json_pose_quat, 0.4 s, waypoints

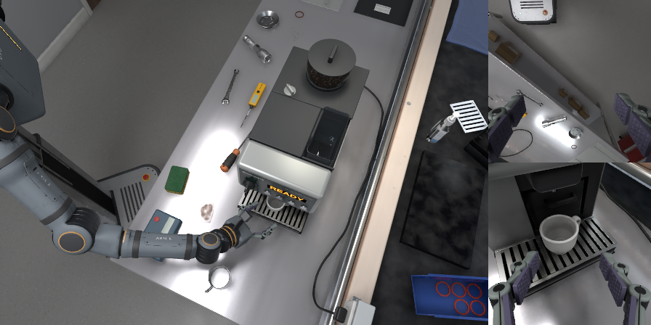R 596 -498 110, 81 24 -53, 29 -96 1, 78. L 400 336 499, 0 0 -100, 0 100 0, 106. Camera 470 -721 1113, 12 38 -92, 93 -36 -2
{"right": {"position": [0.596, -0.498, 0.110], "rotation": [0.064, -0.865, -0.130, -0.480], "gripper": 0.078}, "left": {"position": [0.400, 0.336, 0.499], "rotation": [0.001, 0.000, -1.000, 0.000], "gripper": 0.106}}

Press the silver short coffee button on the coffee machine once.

{"right": {"position": [0.619, -0.548, 0.211], "rotation": [0.042, -0.874, -0.086, -0.476], "gripper": 0.019}, "left": {"position": [0.402, 0.336, 0.499]}}
